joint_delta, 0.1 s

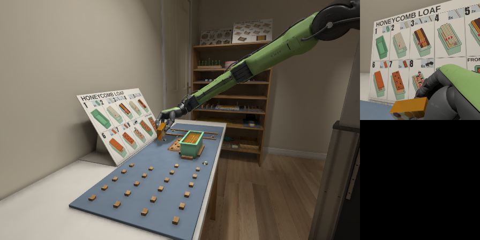R joints -23 65 42 32 126, 352 -703 86, 65 32 -69, 54 -83 12, 19, tips 15 29 124, 24 63 125, 6 63 125, -10 41 58. Torso joints 773. Base. Camera 816 -54 330, -64 -72 -25, -75 67 -1

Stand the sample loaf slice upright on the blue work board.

R462546604366449485t501516495i499491497m500492497r500501498 B500500500
